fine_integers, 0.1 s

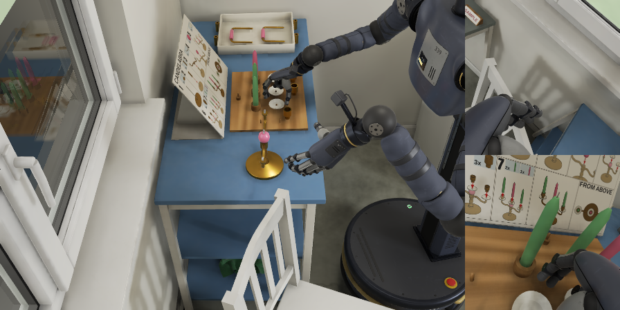R 477 -360 60, 17 19 -97, 73 -68 0, 68, tips 15 6 125, 24 88 125, 7 88 125, -10 41 66, -21 39 60. L 551 218 394, 25 -80 -55, -75 -52 42, 96, tips 15 12 123, 21 -106 124, 4 -106 125, -13 -107 122, -28 -104 102. Base. Camera 843 1122 1332, -9 -69 -72, -98 18 -6
47715,-36044,6016,-27667,-12091,-3581,6763,1471,558,12456,2402,8810,12513,670,8830,12535,-998,4065,6571,-2146,3868,5977,55130,21837,39394,20988,-8218,7640,9600,1504,1196,12310,2111,-10563,12425,398,-10617,12530,-1256,-10692,12153,-2814,-10437,10222,0,0,0

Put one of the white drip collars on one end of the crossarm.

47810,-35993,5503,-27665,-12097,-3576,6776,1477,556,12457,2399,8827,12512,675,8847,12537,-1003,4071,6535,-2119,3864,5983,55128,21838,39399,20988,-8218,7641,9600,1502,1196,12309,2112,-10563,12425,398,-10616,12531,-1257,-10692,12153,-2814,-10436,10223,8,0,1
